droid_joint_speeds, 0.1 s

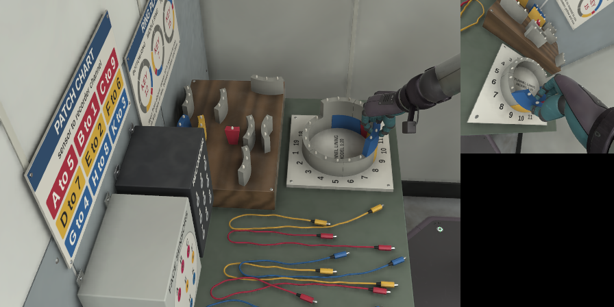R joints -75 44 -58 144 0 -11 48, 363 12 39, -4 -20 -98, 94 -33 3, 3, tips 15 35 124, 16 60 125, 6 45 63, -10 42 56, -22 42 51. Torso joints 705. Base. Camera 522 1101 1064, 13 -69 -71, -99 -12 -7

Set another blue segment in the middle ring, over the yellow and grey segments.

[0.00, 0.00, 0.00, 0.00, 0.00, 0.00, 0.00, 1.00, 0.000, 0.000, 0.000, 0.000, 0.000, 0.000, 0.000, 0.000, 0.000, 0.000, 0.000, 0.000, 0.000, 0.000, 0.000, 0.000, 0.000, 0.000, 0.00]
